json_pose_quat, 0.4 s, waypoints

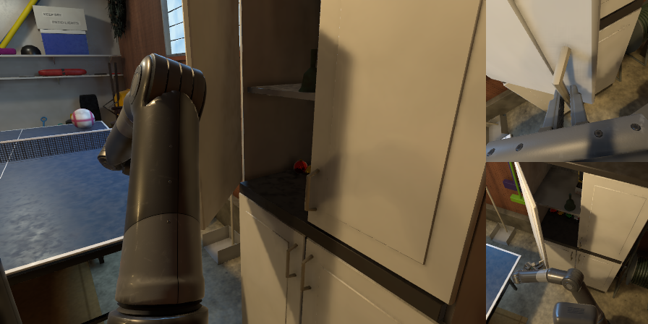R 316 532 1020, 79 -30 -53, -35 -93 0, 12. Camera 34 -214 1362, 50 80 -32, 85 -53 -2
{"arm": {"position": [0.316, 0.532, 1.020], "rotation": [0.087, 0.861, -0.158, 0.475], "gripper": 0.012}}

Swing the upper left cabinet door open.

{"arm": {"position": [0.267, 0.623, 1.020], "rotation": [0.075, 0.840, -0.124, 0.524], "gripper": 0.000}}
